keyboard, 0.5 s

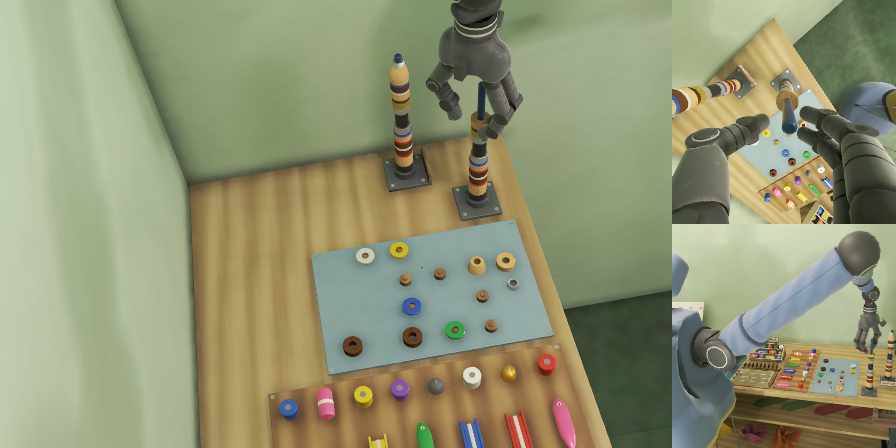R 112 978 923, 0 100 1, 83 1 -56, 38, tips 0 -31 176, 15 30 178, -15 29 178. Base. Camera 1220, -9 80 60, 99 11 0

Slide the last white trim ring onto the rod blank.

> a78 f50 s57 e8
